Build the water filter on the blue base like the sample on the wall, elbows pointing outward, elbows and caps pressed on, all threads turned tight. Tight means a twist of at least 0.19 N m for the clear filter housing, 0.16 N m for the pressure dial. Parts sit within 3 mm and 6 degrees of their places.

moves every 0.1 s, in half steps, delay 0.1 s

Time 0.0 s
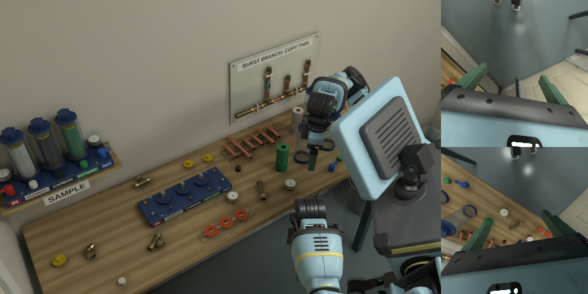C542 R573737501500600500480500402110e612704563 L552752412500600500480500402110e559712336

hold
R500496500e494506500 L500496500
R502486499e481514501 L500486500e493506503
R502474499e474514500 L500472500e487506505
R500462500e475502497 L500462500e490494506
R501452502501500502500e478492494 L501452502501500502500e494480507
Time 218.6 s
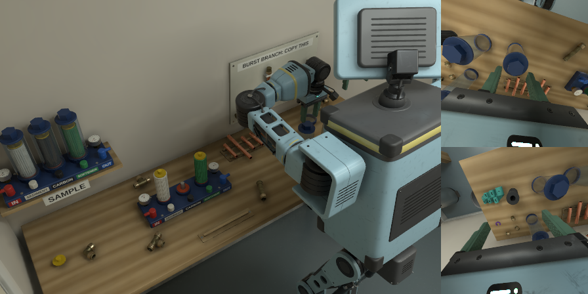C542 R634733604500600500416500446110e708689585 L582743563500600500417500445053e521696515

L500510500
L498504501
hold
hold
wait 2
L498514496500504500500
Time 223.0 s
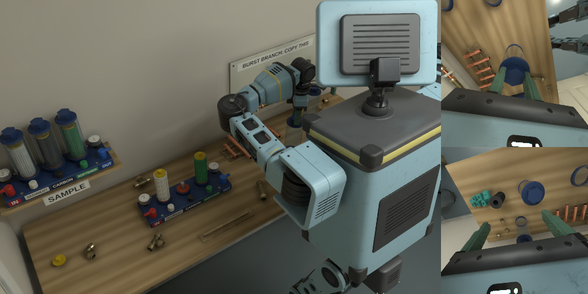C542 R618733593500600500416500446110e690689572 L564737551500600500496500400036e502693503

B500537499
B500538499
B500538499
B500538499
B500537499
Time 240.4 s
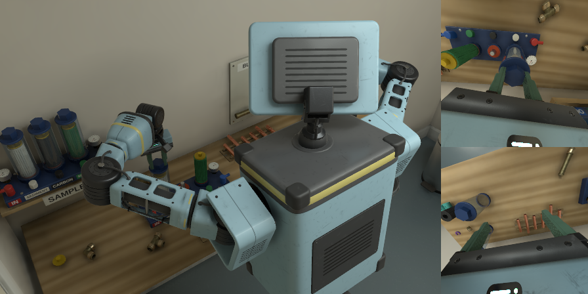C542 R575733564500600500415500447110e648689545 L442743502501600501402501479036e422684427

L503498503496608502500
L503498503496608502500e501502508
L503498503497608503500
L503498503499608503500
L505496502498608501500e502500506
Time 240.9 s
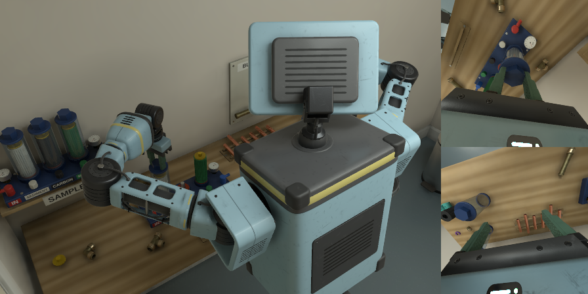C542 R575733564500600500415500447110e648689545 L442743502501600500423500563036e422685428

L505496502498608501500
L505496502498608501500
L505496502499608503500e500502506
L507496501499610503500
L506496500499608503500
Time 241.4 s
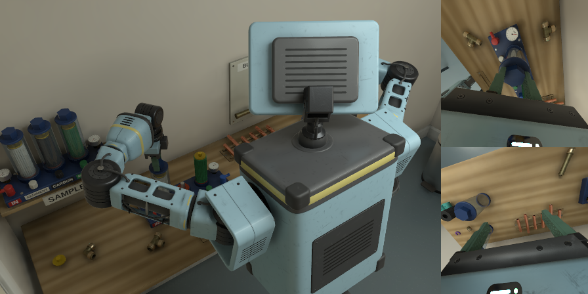C542 R575733565500600500415500447110e648689545 L442743503501600500522499598036e422687428

L506496500498608501500e502498504
L506496500498608501500
L506496500499608503500
L504496498499608503500
L504496498499610503500e502498504
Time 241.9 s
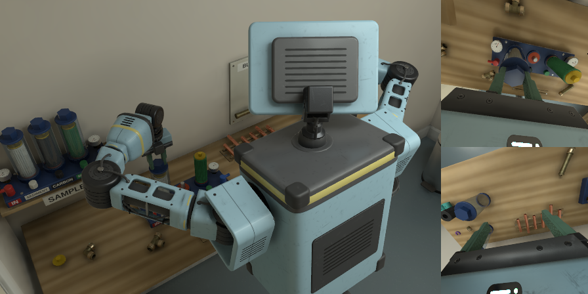C542 R575733565500600500415500447110e648689545 L442744503501600500594499534036e422688428

L504494498499584503500
L504494498499540503500
L504494498499512503500
hold
hold
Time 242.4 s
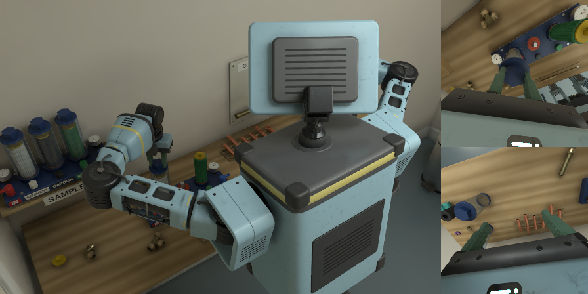C542 R575733565500600500415500447110e648689545 L442744503501600500599499485036e422688428

L504494498499500503516
hold
hold
L500500500
L498502501500472500500
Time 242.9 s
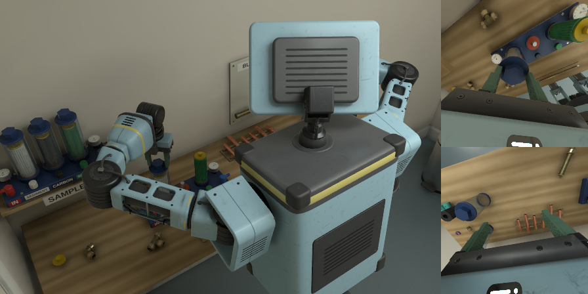C542 R575733564500600500415500447110e648689545 L443743502500600500599500485052e422688428

L498500501500426500500
L499500498500396500500e500492500
L502500499501384502500
L500500500501382502500
L500500500502384499500e502494499
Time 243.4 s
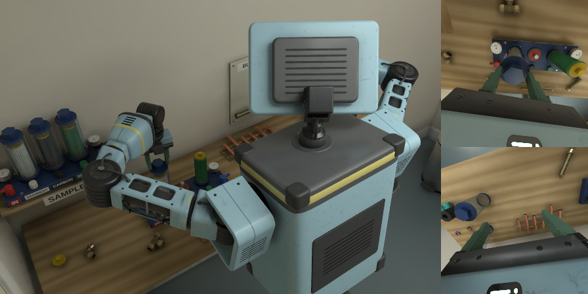C542 R575733565500600500415500447110e648689545 L443743502500600500580500560052e422687429

L500500500502384499500
L500498500500384500500
L500502500500384500500e501494502
L500500500501384502500
L500500500501382502500
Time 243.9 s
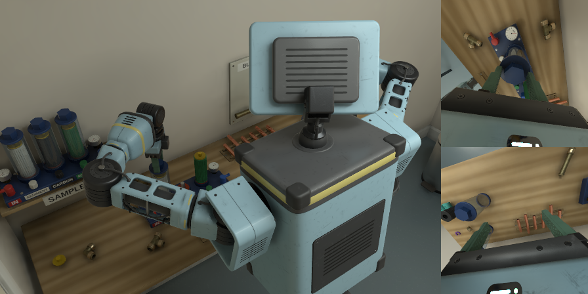C542 R575733565500600500415500447110e648689545 L442743503500600500485500599052e422686428

L500500500502382499500e500494500
L500500500502384499500
L500500500502384499500e501490497
L500500500500384500500
L500500500500384500500
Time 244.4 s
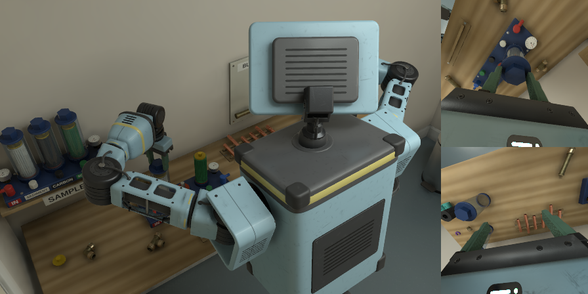C542 R575733565500600500415500447110e648689545 L442743503500600500405500532052e423684428

L499504498500384500500e500494500
L499500498503384501500
L500498500503382501500
L500498500502382499500e503492501
L500500500500384500500
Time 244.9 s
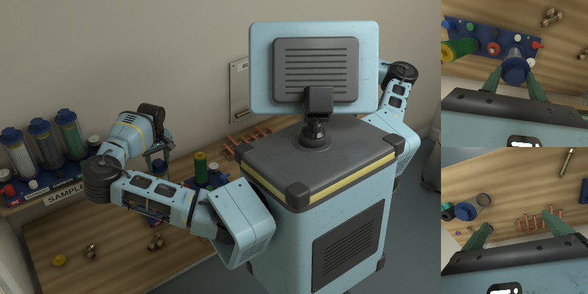C542 R575733565500600500415500447110e648689545 L442743502500600500428500430052e423683428

L498500501500384500500
L500502500502384499500e501492502
L500500500503384501500
L500500500500408500500
L500500500500454500500
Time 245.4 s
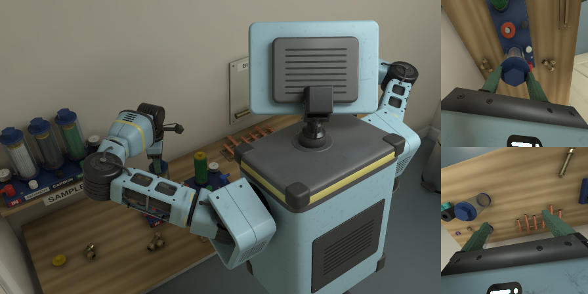C542 R575733565500600500415500447110e648689545 L442744502500600500526500404052e423681429

hold
hold
hold
L500500500500500500478
hold
hold
